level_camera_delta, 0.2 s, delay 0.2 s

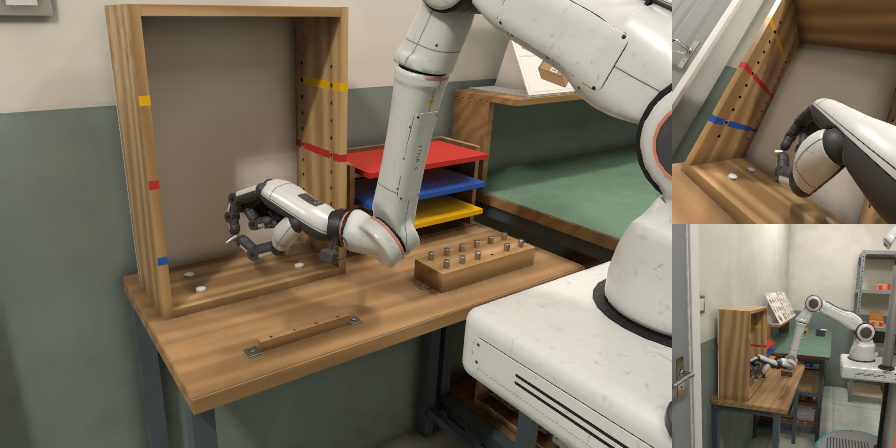R -183 378 953, -77 59 26, -48 -79 38, 0, tips 24 53 155, 26 79 157, 9 62 100, -14 57 89, -30 56 81. Base. Camera 480, 0 35 94, 100 0 0

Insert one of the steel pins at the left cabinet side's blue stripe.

R407499523481506527500t500502499i500498499m500500500r500500500l500500501
